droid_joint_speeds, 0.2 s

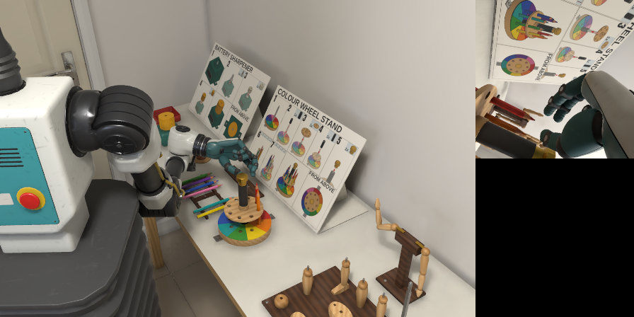R joints 23 0 57 -77 -105 21, 377 -387 965, -80 -56 -22, 57 -82 -1, 17, tips 15 31 125, 24 63 126, 6 62 125, -10 40 66, -21 39 60. Torso joints 451. Base. Camera -733 -423 1746, 83 5 -55, 2 -100 -5

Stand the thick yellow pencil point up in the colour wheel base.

[0.00, -0.04, 0.10, 0.04, 0.04, -0.10, 0.83, 0.000, 0.000, 0.000, 0.000, 0.000, 0.000, 0.000, 0.000, 0.000, 0.000, 0.000, 0.000, 0.000, 0.000, 0.000, 0.000, 0.000, 0.000, 0.00]
